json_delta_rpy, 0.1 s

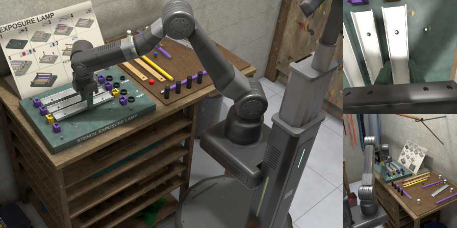R 459 463 64, 0 0 -100, -100 3 0, 37. Base. Camera -714 1057 1135, 57 -50 -65, -62 -78 5

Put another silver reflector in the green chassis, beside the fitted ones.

{"arm": {"position": {"x": 0.4, "y": 0.0, "z": -1.0}, "grip": 0.24}}
